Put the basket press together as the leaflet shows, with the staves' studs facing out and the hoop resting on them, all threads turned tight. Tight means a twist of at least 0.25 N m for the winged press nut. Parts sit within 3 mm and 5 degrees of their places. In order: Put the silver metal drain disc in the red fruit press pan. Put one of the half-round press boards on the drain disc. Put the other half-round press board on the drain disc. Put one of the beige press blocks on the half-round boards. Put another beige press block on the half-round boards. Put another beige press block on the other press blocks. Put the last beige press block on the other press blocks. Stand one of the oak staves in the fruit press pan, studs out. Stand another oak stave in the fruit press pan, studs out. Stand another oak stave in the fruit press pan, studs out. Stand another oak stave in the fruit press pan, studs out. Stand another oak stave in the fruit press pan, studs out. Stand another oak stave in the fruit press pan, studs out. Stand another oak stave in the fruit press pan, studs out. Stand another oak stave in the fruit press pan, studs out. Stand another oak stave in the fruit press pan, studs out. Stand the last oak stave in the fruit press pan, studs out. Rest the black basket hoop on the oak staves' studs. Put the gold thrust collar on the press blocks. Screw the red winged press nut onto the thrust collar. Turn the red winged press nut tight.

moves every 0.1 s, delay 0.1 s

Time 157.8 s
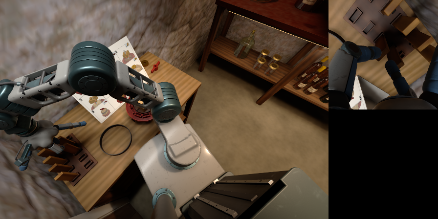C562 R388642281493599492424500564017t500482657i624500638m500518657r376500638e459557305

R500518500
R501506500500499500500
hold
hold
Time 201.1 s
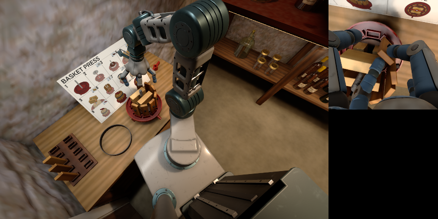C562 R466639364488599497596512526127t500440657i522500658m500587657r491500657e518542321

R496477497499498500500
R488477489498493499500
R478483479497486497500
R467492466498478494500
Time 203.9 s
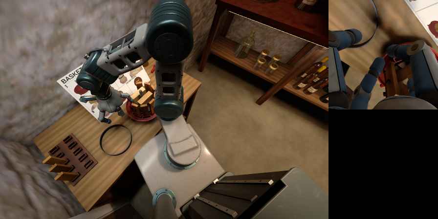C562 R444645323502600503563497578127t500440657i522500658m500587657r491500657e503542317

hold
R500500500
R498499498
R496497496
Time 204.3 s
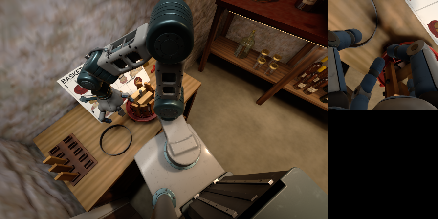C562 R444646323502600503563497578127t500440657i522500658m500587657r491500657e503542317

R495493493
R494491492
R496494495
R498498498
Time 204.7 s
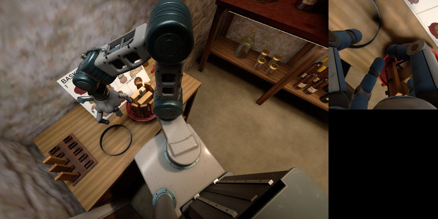C562 R442643320502600503563496578127t500440657i522500658m500587657r491500657e503542317

hold
hold
R486499490499500500500
R471498479498500500500
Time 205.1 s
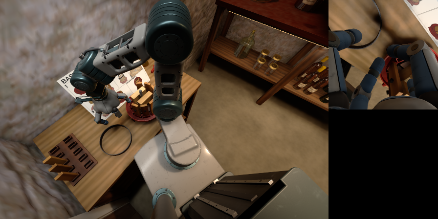C562 R441643320502600503563497577127t500440657i522500658m500587657r491500657e502542317

R458497468497500501500
R451497462497501502500
R448497459497501503500
R447497458497500504500
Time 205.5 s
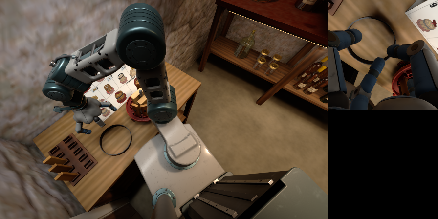C562 R423641306501600499564501577127t500440657i522500658m500587657r491500657e488542313

R448497458497500504500
R448497458497501504500
R447498458497501503500
R447498458497500503500
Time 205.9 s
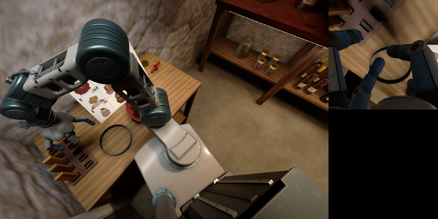C562 R401640288496600495564506576127t500440657i522500658m500587657r491500657e470545305

R449498460497500504500
R454499463497500504500
R464503471497500503500
R476507481498500503500
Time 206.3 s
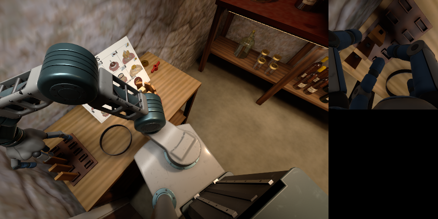C562 R381640271493599491564512576127t500440657i522500658m500587657r491500657e453551296

R488506492
hold
hold
hold
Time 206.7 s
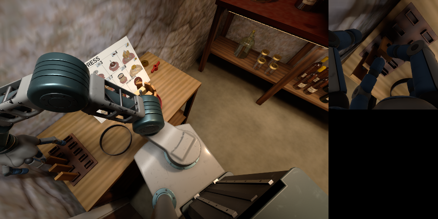C562 R376642267491599489564514576127t500440657i522500658m500587657r491500657e447554292

R501500500
Rt500498500i498500500m500501501r493500500
hold
Rt500498500m500502500r493500500
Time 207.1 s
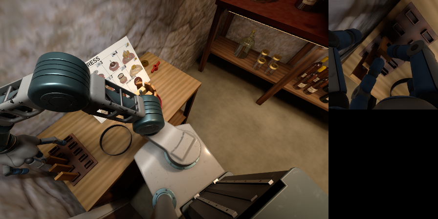C562 R376642267491599489564514576129t500439657i521500658m500588658r488500657e448554292

Rm500504499r494500500
hold
hold
Rm500501500
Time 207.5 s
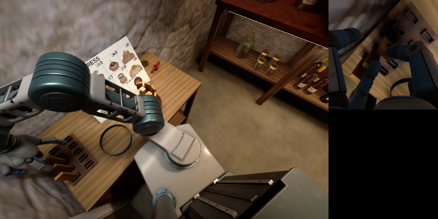C562 R376642267491599489564514576134t500438657i520500658m500591657r481500657e448554292

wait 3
R500512500500501500500
R500522500
R500518500500501500500
hold
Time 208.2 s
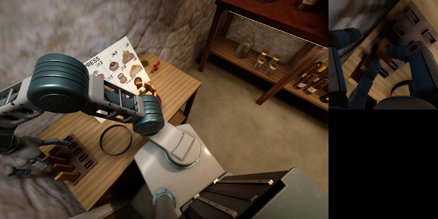C562 R376646267491599490564514575134t500438657i520500658m500592657r481500657e446555292

hold
R500500500
hold
Ri493500500r507500500
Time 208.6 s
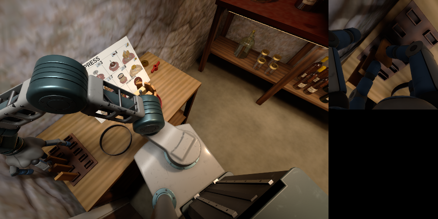C562 R376648267491599490565514575134t500438657i520500658m500592657r481500657e446555292

hold
Ri493500500r507500500
Ri494500499r506500500
Ri493500499r507500500
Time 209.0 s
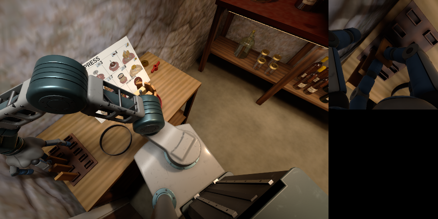C562 R376648267491599490565514575134t500438657i515500658m500592657r486500658e446555292

Ri493500499
Ri492500499r508500499
Ri489500496r511500496
Ri486500493r514500493
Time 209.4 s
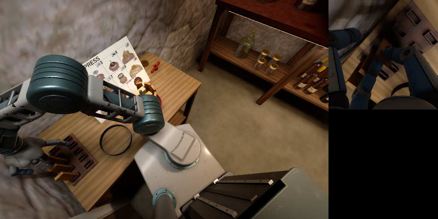C562 R376648267491599490565514575134t500438657i514500660m500592657r487500660e446555292

Ri487500493r512500494
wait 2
R500488500
R501475501e507497505
R507471506500497500500e512494509
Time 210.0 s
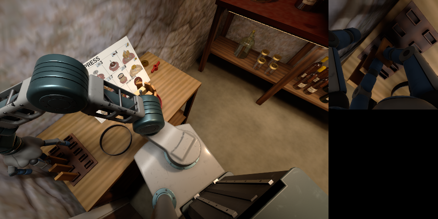C562 R376643268491599490565514575134t500438657i513500660m500592657r487500660e448554293

R515477513500493499500
R527484524500487499500
R539490534501482499500
R547493542501479499500
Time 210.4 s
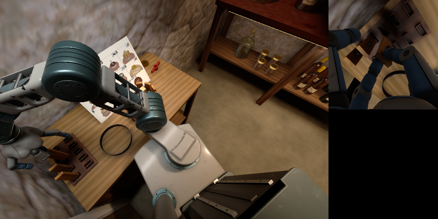C562 R387636277493599489551513585134t500438657i513500660m500592657r487500660e458549300

R550495543501477499500
R550496543501477499500
R550496544501477499500
R550496544501477499500
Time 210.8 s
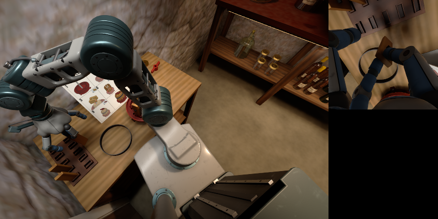C562 R405634293496599489524512596134t500438657i513500660m500592657r487500660e472545308

R550496544500476499500
R551497544500476499500
R551497544500477499500
R550498544500477499500
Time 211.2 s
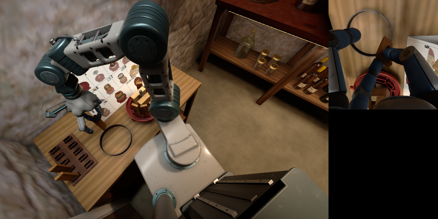C562 R426633311500599489490511599134t500438657i513500660m500592657r487500660e490543316

R549498544499477499500
R548499543499478499500
R545500540499479499500
R536503531500483498500
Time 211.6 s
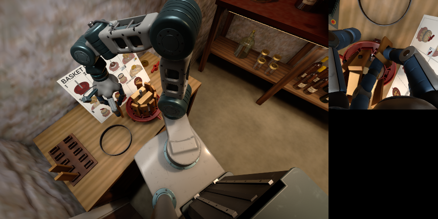C562 R446632329504599488459513590134t500438657i513500660m500592657r487500660e506542320

R524506522500489498500
R511505511500494499500
hold
hold
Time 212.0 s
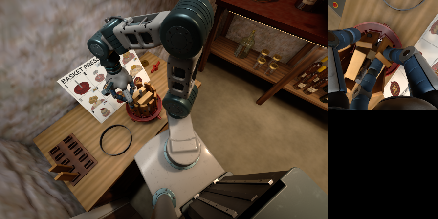C562 R455634337507599488446514583134t500438657i513500660m500592657r487500660e512542321

hold
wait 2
R501501500
R502502500501500499500
R501504500
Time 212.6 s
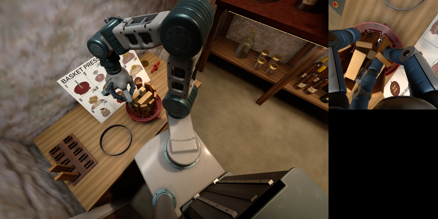C562 R455634337507599488446514583134t500438657i513500660m500592657r487500660e512542321

R500505500
R500506500
R500505500
R500505500
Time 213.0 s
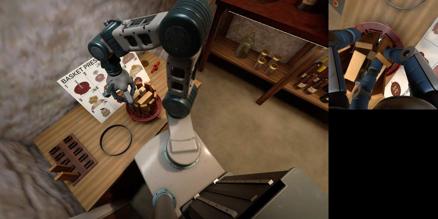C562 R455636337508599489446514583134t500438657i513500660m500592657r487500660e511542321

R500506500
R500506500
R500504500
R500502500
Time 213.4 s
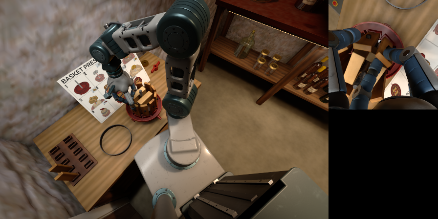C562 R455638337508599489446514583134t500438657i513500660m500592657r487500660e510542322

hold
hold
hold
Rt500502500i507500500m500503499r493500500
hold
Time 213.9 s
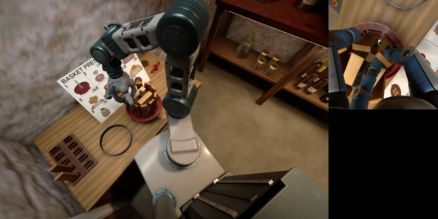C562 R455639337508599489446514583134t500438657i513500660m500592657r487500660e510542322

Ri507500500r493500500
Ri506500500r498500499
Ri503500499m500501500r504500497
Ri502500498
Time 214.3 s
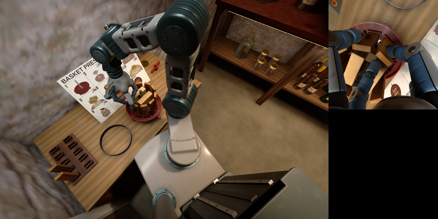C562 R455639337508599489446514583135t500440657i521500660m500594657r481500660e510542322

Ri500500498r504500498
hold
hold
Rr501500500
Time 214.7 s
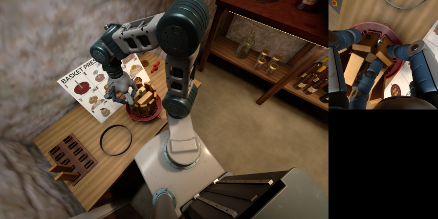C562 R455639337508599489446514583136t500440657i522500658m500595657r485500657e510542322

hold
hold
R500499500
hold
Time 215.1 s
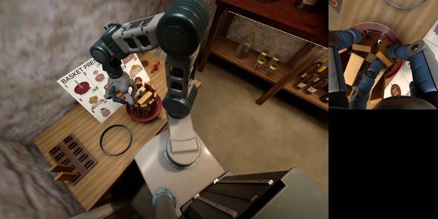C562 R455639337508599489446514583136t500440657i522500658m500595657r486500657e510542322

R500493499
R499484498500501500500
R498483498
R499491499
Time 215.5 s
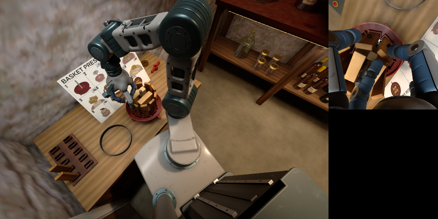C562 R455635337508599489447513584136t500440657i522500658m500595657r486500657e511542321

hold
R500500500
hold
hold
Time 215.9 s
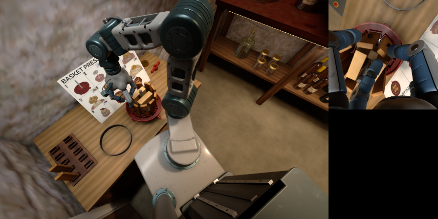C562 R455633337508599489447514584136t500440657i522500658m500595657r486500657e512542321

Ri498500500r494500500
hold
hold
hold
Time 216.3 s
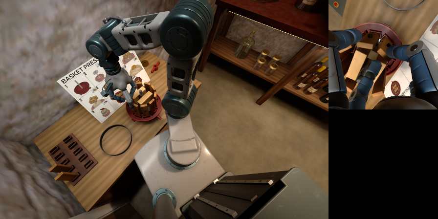C562 R455633337508599489447514584136t500440657i520500658m500595657r481500657e512542321

hold
hold
hold
hold
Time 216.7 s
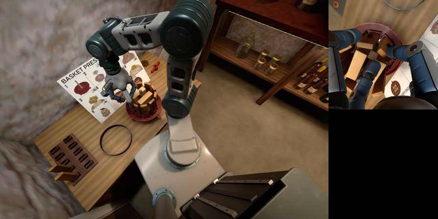C562 R455633337508599489447514584136t500440657i520500658m500595657r480500657e512542321

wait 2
R490496489500506500500
R479492477501511500500
R467493465502516499500e483501499
R461496458501520500500
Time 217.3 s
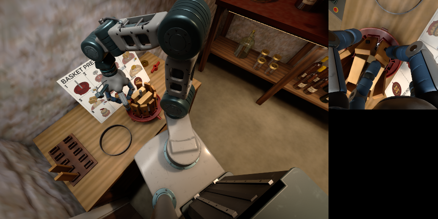C562 R451632332507599489454513588136t500440657i520500658m500595657r480500657e510542320

R459500455501522501500
R457503453501522501500
R457505452500522501500
R457506454500522501500
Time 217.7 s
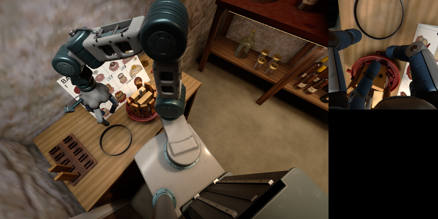C562 R434631314504599490482511598136t500440657i520500658m500595657r480500657e499542318

R458507454500522501500
R458507453499522501500
R458507454499522502500
R458507455499522502500
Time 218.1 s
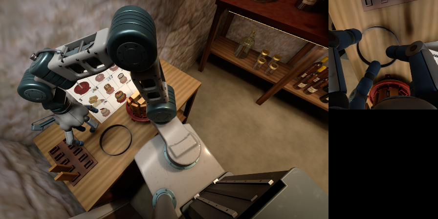C562 R416634294500599489514511598136t500440657i520500658m500595657r480500657e482543311

R458507454499522502500
R458507454499522502500
R459507456499521502500
R462508459499520502500
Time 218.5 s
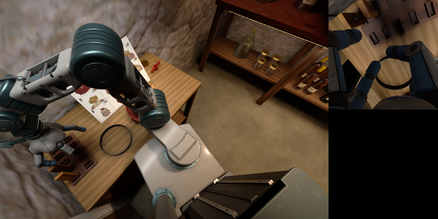C562 R399637274495599489544512589136t500440657i520500658m500595657r480500657e466546301

R471510469499515501500
R481511480499510501500
R491507491499505501500
R497503498
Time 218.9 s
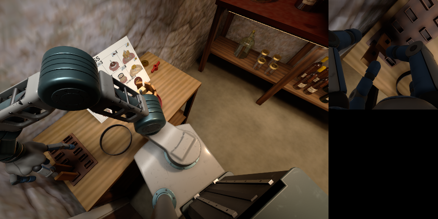C562 R386641260492599489563513577136t500440657i520500658m500595657r480500657e454550291

R500500500500500501500
R500500501
hold
R500506501
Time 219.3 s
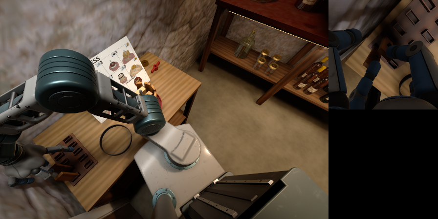C562 R385642259491599489564514576136t500440657i520500658m500595657r480500657e453550290

R501518501
R501521501500501500500
hold
R500502500
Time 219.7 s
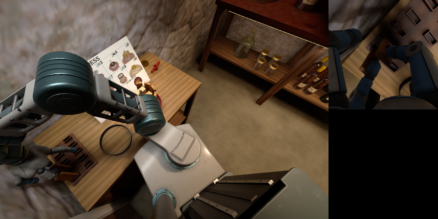C562 R385647260491599489564514575136t500440657i520500658m500595657r480500657e452552290

hold
hold
Ri493500500r507500500
hold
Ri493500500r507500500
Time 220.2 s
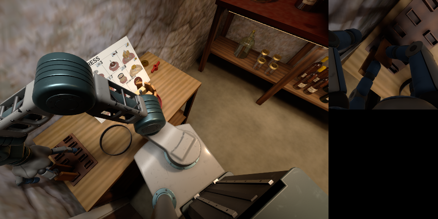C562 R385648260491599489564514575136t500440657i518500658m500595657r481500657e452552290

Ri494500500r506500500
Ri493500499r507500500
Ri493500499
Ri491500497r508500498
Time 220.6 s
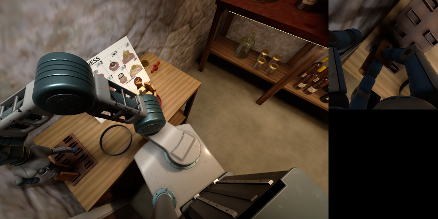C562 R385648260491599489564514575136t500440657i513500659m500595657r486500659e452552290

Ri488500495r512500495
Ri485500492r515500492
Ri486500493
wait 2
R500487500
R501475501
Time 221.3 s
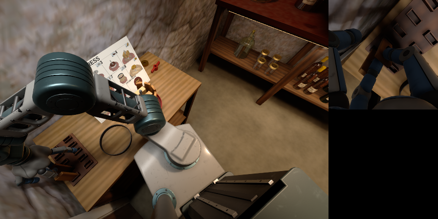C562 R385646260491599489564514575136t500440657i513500660m500595657r487500660e452551290

R506471508
R512476518500499500500
R522483533e527491525
R532487545500499500500
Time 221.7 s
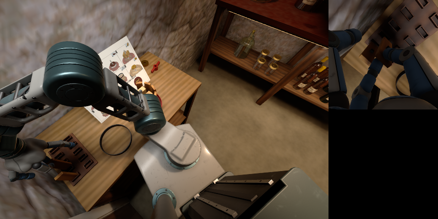C562 R388637265491599489564514576136t500440657i513500660m500595657r487500660e458548293

R538490552500498500500
R539492553
R538494554500499499500
R539494556500499499500
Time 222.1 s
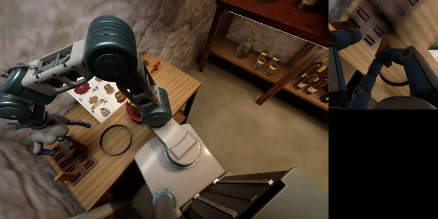C562 R404633286490599489562515577136t500440657i513500660m500595657r487500660e474544306

R540493555
R539492555500498500500
R538491555
R538492555501498499500
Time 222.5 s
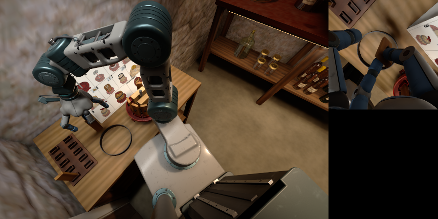C562 R420630310490599488560515578136t500440657i513500660m500595657r487500660e492542315

R538493554501498499500
R538494554
R540497555
R541502554
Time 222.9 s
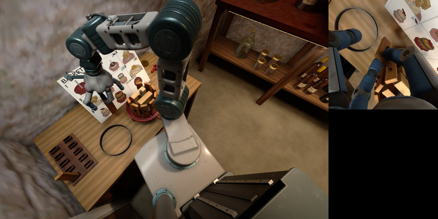C562 R436627333490599489559515580136t500440657i513500660m500595657r487500660e506542319

R540507551500502499500
R538511547500503499500e513501512
R531513537500503499500
R522513525500503499500
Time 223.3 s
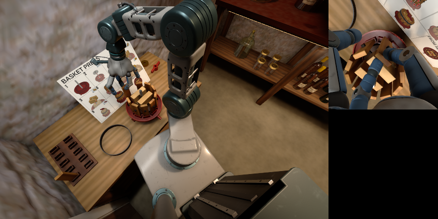C562 R452631354491599488561515578136t500440657i513500660m500595657r487500660e513542322

R510509513
hold
R500500500501500500500
hold
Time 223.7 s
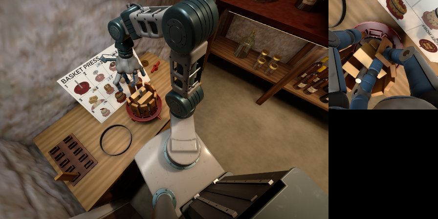C562 R456634359491599488563515577136t500440657i513500660m500595657r487500660e514542325

hold
R500500500
hold
R501501500
R501503500
R501505500
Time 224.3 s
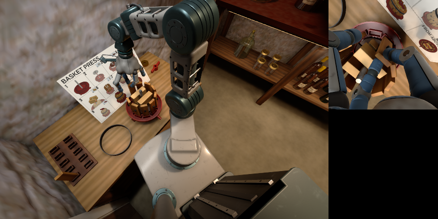C562 R456634358491599489562514577136t500440657i513500660m500595657r487500660e514542325

R500506500
R500506500
R500505500
R500505500
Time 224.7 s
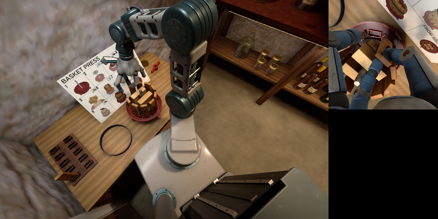C562 R456636358491599489562514577136t500440657i513500660m500595657r487500660e514542325

R500506500
R500506500
R500505500
hold
